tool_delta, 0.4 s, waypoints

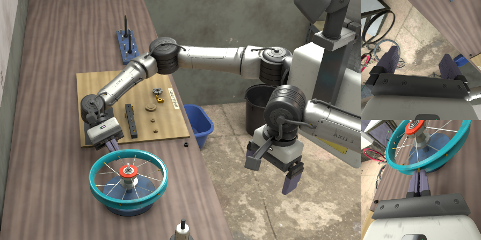R -148 915 1054, 51 36 -78, -86 28 -43, 2. L 230 690 748, 0 100 0, -64 0 77, 94. Base. Camera 1830, 3 60 80, 100 -5 0

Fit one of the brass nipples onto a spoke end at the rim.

R498500497501500501498 L500500500 B500500500
